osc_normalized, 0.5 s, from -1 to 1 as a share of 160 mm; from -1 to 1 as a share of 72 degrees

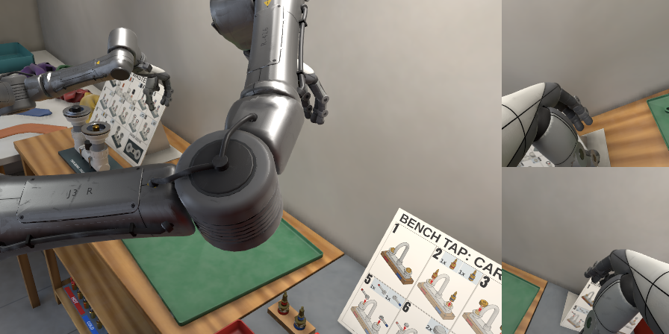R 668 -140 489, 0 0 -100, 100 0 0, 104, tips 9 -10 133, 25 112 135, 7 113 135, -11 113 131. L 622 506 268, 0 0 -100, -88 -48 0, 38, tips 14 -24 134, 26 -78 136, 6 -78 135, -11 -43 71. Base. Camera 239 -785 843, 42 75 -51, 88 -46 5

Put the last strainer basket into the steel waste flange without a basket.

[-0.001, -0.002, 0.000, 0.000, 0.000, 0.000, -1.00, 0.000, 0.000, 0.000, 0.000, 0.000, 0.000, 0.000, 0.000, 0.000, 0.000, 0.000, 0.000, 0.372, -0.587, -0.183, -0.002, 0.001, -0.025, 0.26, 0.000, 0.000, 0.000, 0.000, 0.000, 0.000, 0.000, 0.000, 0.000, 0.000, 0.000, 0.000, 0.000, 0.000, 0.000]
